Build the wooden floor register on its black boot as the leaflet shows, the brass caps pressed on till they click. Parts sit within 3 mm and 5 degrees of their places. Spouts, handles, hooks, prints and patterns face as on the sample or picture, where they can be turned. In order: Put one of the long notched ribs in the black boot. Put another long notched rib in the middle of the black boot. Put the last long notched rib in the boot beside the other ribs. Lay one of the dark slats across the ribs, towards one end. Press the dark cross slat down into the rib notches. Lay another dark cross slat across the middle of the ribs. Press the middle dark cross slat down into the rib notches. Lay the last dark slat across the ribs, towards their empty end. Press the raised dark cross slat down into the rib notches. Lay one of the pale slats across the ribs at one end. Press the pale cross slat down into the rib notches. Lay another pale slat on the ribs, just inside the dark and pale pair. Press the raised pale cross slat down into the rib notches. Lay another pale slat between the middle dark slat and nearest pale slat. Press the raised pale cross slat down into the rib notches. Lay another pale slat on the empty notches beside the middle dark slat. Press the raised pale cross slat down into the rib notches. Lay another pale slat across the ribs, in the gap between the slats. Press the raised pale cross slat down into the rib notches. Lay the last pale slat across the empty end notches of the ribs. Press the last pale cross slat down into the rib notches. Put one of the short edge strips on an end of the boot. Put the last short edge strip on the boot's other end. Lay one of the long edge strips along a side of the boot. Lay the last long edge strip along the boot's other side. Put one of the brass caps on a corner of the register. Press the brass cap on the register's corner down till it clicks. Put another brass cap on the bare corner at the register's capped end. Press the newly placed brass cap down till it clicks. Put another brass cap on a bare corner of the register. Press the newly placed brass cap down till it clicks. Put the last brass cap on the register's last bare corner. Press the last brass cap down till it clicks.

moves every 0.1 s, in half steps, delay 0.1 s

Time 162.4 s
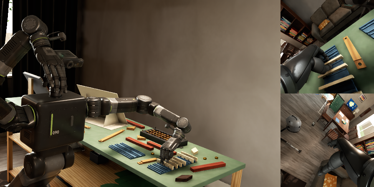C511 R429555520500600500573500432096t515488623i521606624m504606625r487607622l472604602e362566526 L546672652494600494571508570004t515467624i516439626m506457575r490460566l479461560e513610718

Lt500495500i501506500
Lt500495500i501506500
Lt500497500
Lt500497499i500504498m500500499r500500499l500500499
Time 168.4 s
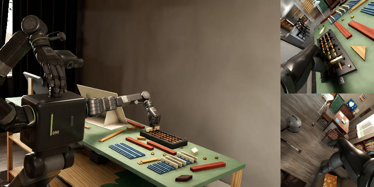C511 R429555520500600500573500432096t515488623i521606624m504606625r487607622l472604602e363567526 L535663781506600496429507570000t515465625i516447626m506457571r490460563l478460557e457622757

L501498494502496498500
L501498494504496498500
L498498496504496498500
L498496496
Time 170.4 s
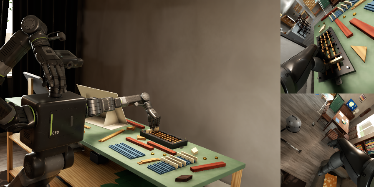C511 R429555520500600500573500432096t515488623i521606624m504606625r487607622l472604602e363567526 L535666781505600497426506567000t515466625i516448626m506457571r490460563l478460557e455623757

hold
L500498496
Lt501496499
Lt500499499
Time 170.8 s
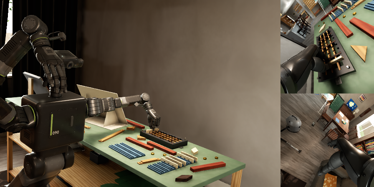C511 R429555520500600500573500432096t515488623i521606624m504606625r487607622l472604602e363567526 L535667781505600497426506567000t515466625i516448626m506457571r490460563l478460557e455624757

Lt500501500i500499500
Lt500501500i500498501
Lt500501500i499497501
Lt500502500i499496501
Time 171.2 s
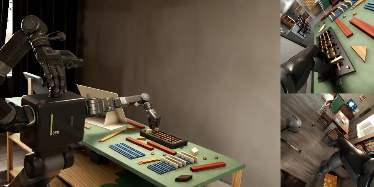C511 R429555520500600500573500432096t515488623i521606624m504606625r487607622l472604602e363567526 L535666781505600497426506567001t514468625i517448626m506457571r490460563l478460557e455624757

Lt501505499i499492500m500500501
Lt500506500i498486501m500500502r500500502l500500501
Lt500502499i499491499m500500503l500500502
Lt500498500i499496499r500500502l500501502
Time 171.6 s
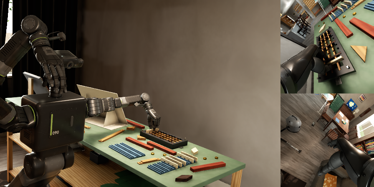C511 R429554520500600500573500432096t515488623i521606624m504606625r487607622l472604602e363567526 L535666781505600497426506567008t515472625i516441626m506457572r490460563l478460557e455624757

Li500501499l500500501
Lr500500501l501500501
Ll501500501
hold
L500494498
L500480498m500500501
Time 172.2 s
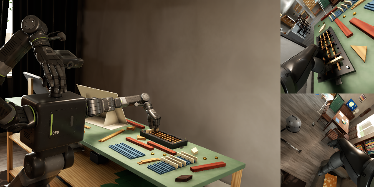C511 R429555520500600500573500432096t515488623i521606624m504606625r487607622l472604602e363567526 L535666781505600497426506567008t515470625i515437626m507457574r490460566l479461560e455624757

L500466496
L505468493496500498500
L509480493493500493500
L511492491491500491500
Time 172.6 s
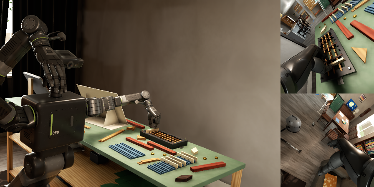C511 R429555520500600500573500432096t515488623i521606624m504606625r487607622l472604602e363567526 L536661780506600495426508567008t515470625i515437626m507457575r490460566l479461560e456622757

L511500491491500491500
L507510493495500493500
L504520496
L500524496
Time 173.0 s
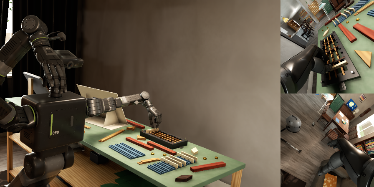C511 R429555520500600500573500432096t515488623i521606624m504606625r487607622l472604602e363567526 L538663779511599490427515566008t515470625i515437626m507457575r490460566l479461560e456625756

L500524496
L500526498500500500500
L500524498
L500514498
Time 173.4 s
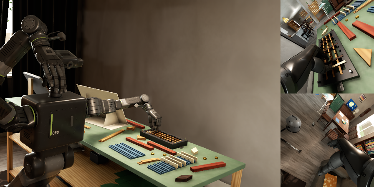C511 R429555520500600500573500432096t515488623i521606624m504606625r487607622l472604602e363567526 L538668779512599489427516566007t515468624i515437626m507457575r490460566l479461560e457627756

Lt500503500
hold
Lt500506501
L500504500t500507502
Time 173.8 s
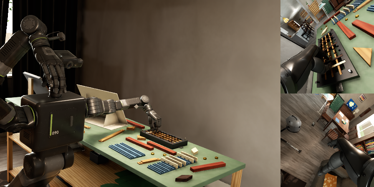C511 R429555520500600500573500432096t515488623i521606624m504606625r487607622l472604602e363567526 L538668779512599490427515566004t515465623i515437626m507457575r490460566l479461560e457627756

L500490500t500508502
L498472500t499509502
L498446498
L499428492500502500500t499500500
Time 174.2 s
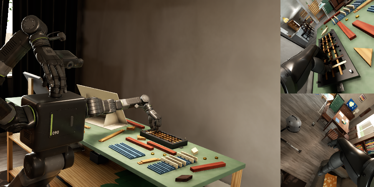C511 R429555520500600500573500432096t515488623i521606624m504606625r487607622l472604602e363567526 L538665779511599490426515566011t515473625i515437626m507457575r490460566l479461560e456625756

L504430464500512500500t500497500e497466506
L507446434502524500500e500478504
L512470413502532500500t500498500
L515490405502536500500
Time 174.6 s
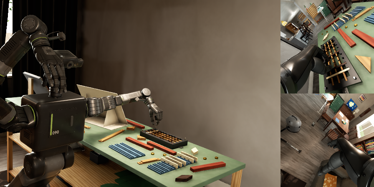C511 R429555520500600500573500432096t515488623i521606624m504606625r487607622l472604602e363567526 L539653771510599489434515574009t515471625i515437626m507457575r490460566l479461560e456621757

L515498401502538500500
L513498401502538500500
L512496399500538500500
L511496401500538500500
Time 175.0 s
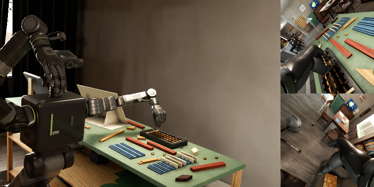C511 R429555520500600500573500432096t515488623i521606624m504606625r487607622l472604602e363567526 L541653751507599489456513589009t515471625i515437626m507457575r490460566l479461560e460622756

L513498401502538500500
L513498401502538500500
L513498401502538500500
L513498401502538500500
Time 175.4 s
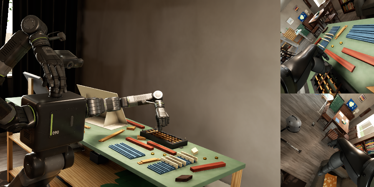C511 R429555520500600500573500432096t515488623i521606624m504606625r487607622l472604602e363567526 L544653731504599488481512597009t515471625i515437626m507457575r490460566l479461560e468621754

L513498399502538500500
L513496401502538500500
L513496401502538500500
L513498401502538500500
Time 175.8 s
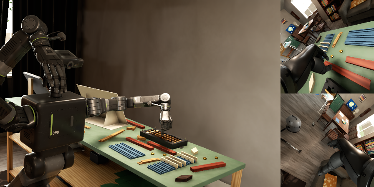C511 R429555520500600500573500432096t515488623i521606624m504606625r487607622l472604602e363567526 L546653714501599489505511599009t515471625i515437626m507457575r490460566l479461560e476619751

L513498401500538500500
L511498401500538500500
L511498401502538500500
L511498401502538500500
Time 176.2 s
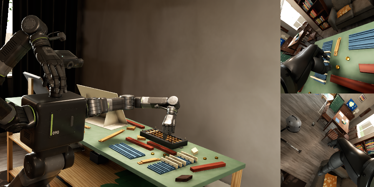C511 R429555520500600500573500432096t515488623i521606624m504606625r487607622l472604602e363567526 L549653691498600491535510593009t515471625i515437626m507457575r490460566l479461560e493613741

L513498401502536500500
L511498401502536500500
L511500403502536498500
L510506409502536498500
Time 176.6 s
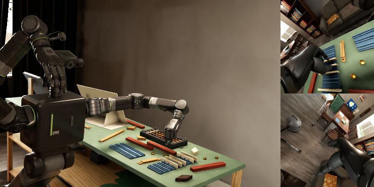C511 R429555520500600500573500432096t515488623i521606624m504606625r487607622l472604602e363567526 L552653671495600493558508581009t515471625i515437626m507457575r490460566l479461560e507608727

L508524428500528500500e546484433
L504540450500520500500
L501538474
L499530490
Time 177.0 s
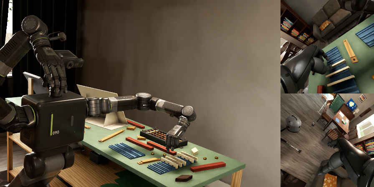C511 R429555519500600500573500432096t515488623i521606624m504606625r487607622l472604602e362566526 L553659658494600495572507569009t515470625i515437626m507457575r490460566l479461560e514606716

L498516500
L498506500
L498500500
L498500500500502500500
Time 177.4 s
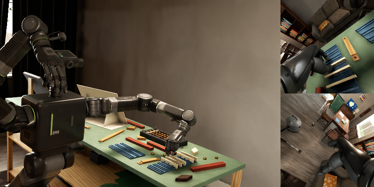C511 R429555520500600500573500432096t515488623i521606624m504606625r487607622l472604602e362566526 L553662657494600495572508569009t515470625i515437626m507457575r490460566l479461560e514607716

hold
hold
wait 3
L496496502
hold
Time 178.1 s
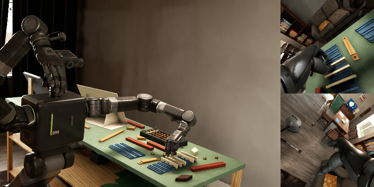C511 R429555520500600500573500432096t515488623i521606624m504606625r487607622l472604602e362566526 L553663658494600495572508569009t515470625i515437626m507457575r490460566l479461560e514607716

hold
L498498500
hold
L498500500
L498510500500498500500
L498522500500496498500
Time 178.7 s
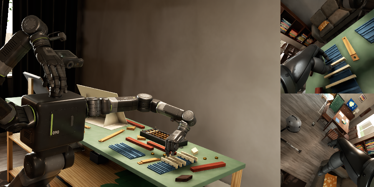C511 R429555520500600500573500432096t515488623i521606624m504606625r487607622l472604602e362566526 L553663658494600495572508569009t515470625i515437626m507457575r490460566l479461560e514607716

L496530500500496498500
L496530500500496500500
L498528500
L498522500
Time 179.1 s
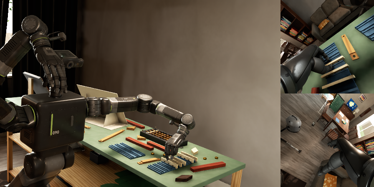C511 R429555520500600500573500432096t515488623i521606624m504606625r487607622l472604602e362566526 L553668658495600495571507570009t515470625i515437626m507457575r490460566l479461560e514608716

L498512500
hold
hold
hold
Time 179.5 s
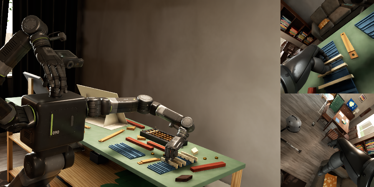C511 R429555520500600500573500432096t515488623i521606624m504606625r487607622l472604602e362566526 L553672658495600495570507571009t515470625i515437626m507457575r490460566l479461560e514609716

Lt500494500i501506500
hold
Lt500494500i501506500
Lt500494500i500506500
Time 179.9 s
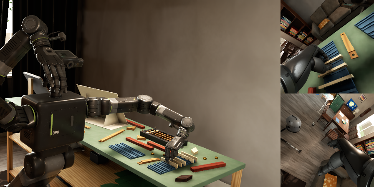C511 R429555520500600500573500432096t515488623i521606624m504606625r487607622l472604602e362566526 L553672658495600495570507571002t515466625i516442626m507457575r490460566l479461560e514609716

Lt500494500i500506500
Lt500494499i500504499
Lt501496498i501506498m500500499r500500499l500500499
Li501505498m500500497r500500498l500500498
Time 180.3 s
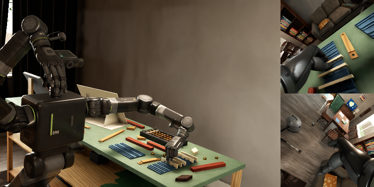C511 R429555520500600500573500432096t515488623i521606624m504606625r487607622l472604602e362566526 L553672658495600495570507571000t515462625i516444627m507457575r490460566l479461560e514609716

hold
Lt500496499m500500497r500500498l500500498
hold
hold
L498486500
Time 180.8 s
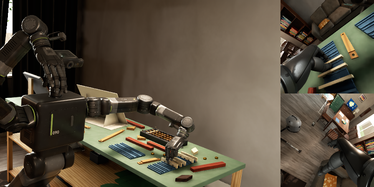C511 R429555520500600500573500432096t515488623i521606624m504606625r487607622l472604602e362566526 L553672658495600495570507571000t515463625i516445626m507457571r490460563l478461557e514609716

L498472498
L498460498
L496454500
L498440502
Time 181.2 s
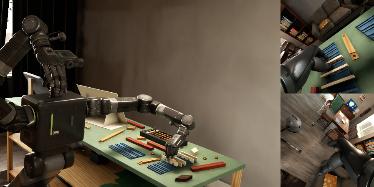C511 R429555520500600500573500432096t515488623i521606624m504606625r487607622l472604602e362566526 L553667658495600495570508571000t515463625i516445626m507457571r490460563l478461557e514608716

L497428506500498500500e495478511
L495426528500488500500
L492436555500478500500
L491460581500470500500
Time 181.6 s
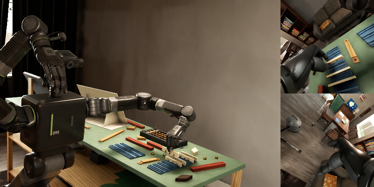C511 R429555519500600500573500432096t515488623i521606624m504606625r487607622l472604602e363566526 L553653661495600494566507575000t515463625i516445626m507457571r490460563l478461557e509606723

L490484591500466500500
L489496595500462500500
L490498591500462500500
L491498594502462500500
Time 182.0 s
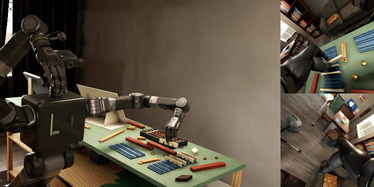C511 R429555520500600500573500432096t515488623i521606624m504606625r487607622l472604602e363566526 L551650680497600493546508588000t515463625i516445626m507457571r490460563l478461557e498611737

L491498594502464500500
L491498594500464500500
L490498591500464500500e444530536
L490498591500462500500
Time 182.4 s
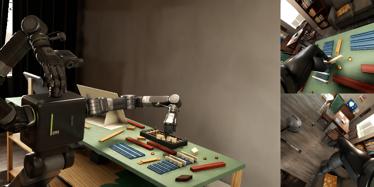C511 R429555520500600500573500432096t515488623i521606624m504606625r487607622l472604602e362566526 L550650697498600493525507597000t515463625i516445626m507457571r490460563l478461557e488615744

L492498592502462500500
L491498594502462500500
L492498592500464502500
L492498592500464500500
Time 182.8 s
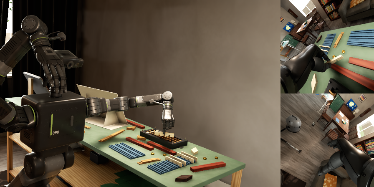C511 R429555520500600500573500432096t515488623i521606624m504606625r487607622l472604602e362566526 L548650719501600493495507600000t515463625i516445626m507457571r490460563l478461557e475620751

L492498592502464500500
L491498594502462500500
L492498592502462500500
L492498590500464500500
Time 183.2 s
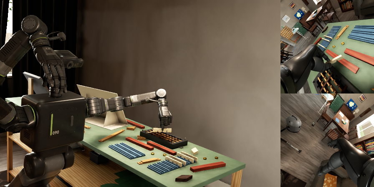C511 R429555520500600500573500432096t515488623i521606624m504606625r487607622l472604602e362566526 L546650738502600493469508595000t515463625i516445626m507457571r490460563l478461557e468621754

L492498592500464500500e479504506
L492498592500462500500e481506504
L492500590502462500500e483500504
L492508586502464500500
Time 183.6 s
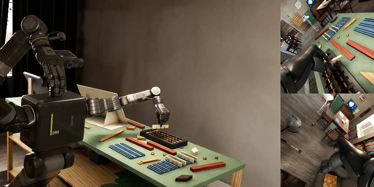C511 R429554520500600500573500432096t515488623i521606624m504606625r487607622l472604602e362566526 L545650755503600493448508585000t515463625i516445626m507457571r490460563l478461557e464622755

L493522578502468500500
L496542552502478500500
L499554524502490500500
L500546504
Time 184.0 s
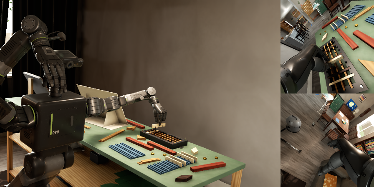C511 R429554520500600500573500432096t515488623i521606624m504606625r487607622l472604602e362566526 L543656771505600494430507571000t515463625i516445626m507457571r490460563l478461557e462623755

L500530498
L498516496
L500506498
L500502498
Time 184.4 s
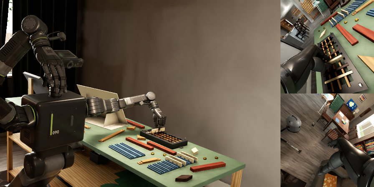C511 R429555520500600500573500432096t515488623i521606624m504606625r487607622l472604602e362566526 L543663772505600495430507571000t515463625i516445626m507457571r490460563l478461557e462625755

hold
hold
Lt501496499r500499499
hold
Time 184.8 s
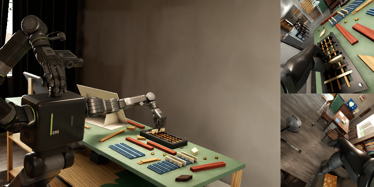C511 R429555520500600500573500432096t515488623i521606624m504606625r487607622l472604602e362566526 L543663772505600495430507571000t515463625i516445626m507457571r490460563l478461557e462625755

hold
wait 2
L500498496
L501498494
hold
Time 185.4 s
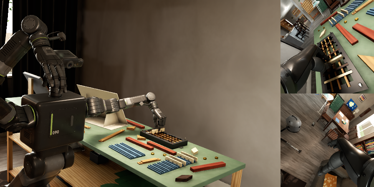C511 R429555520500600500573500432096t515488623i521606624m504606625r487607622l472604602e362566526 L544663772505600495430507571000t515463625i516445626m507457571r490459562l478461557e462625755

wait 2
L500498498502500498500
L500498498502498498500
L500498496502498498500
L500498496504498498500
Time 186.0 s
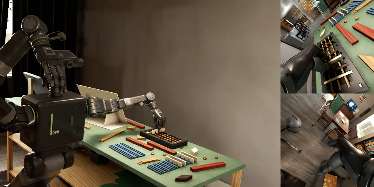C511 R429555520500600500573500432096t515488623i521606624m504606625r487607622l472604602e362566526 L544663772506600496429507570000t515463625i516445626m507457571r490459562l478461557e461626755

hold
L498500496504500498500
L498500498504498496500
L498500498
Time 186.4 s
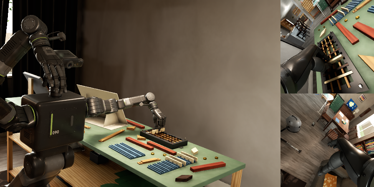C511 R429555520500600500573500432096t515488623i521606624m504606625r487607622l472604602e362566526 L544664772507600498429506570000t515463625i516445626m507457571r490459562l478461557e459627756

L500500498
L500504496
L500504496
L500504496
